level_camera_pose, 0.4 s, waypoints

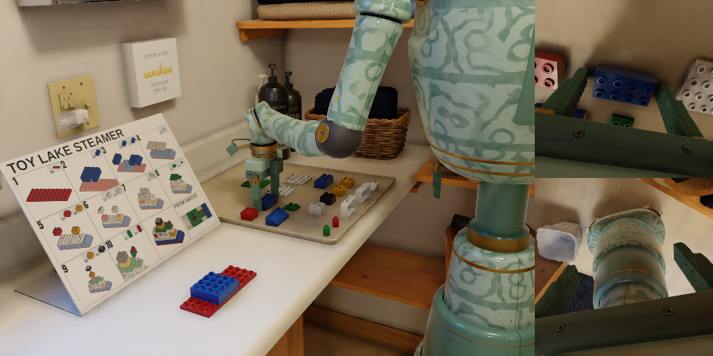R 476 508 1260, 0 100 0, 99 0 12, 110. L -25 500 1238, 0 100 1, 49 0 87, 80. Base. Camera 522, -2 34 94, 100 5 0
R619627565500600500599500512110 L494625560500600501549500587080 B500500500

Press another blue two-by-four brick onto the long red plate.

L494625559500600501549499587035
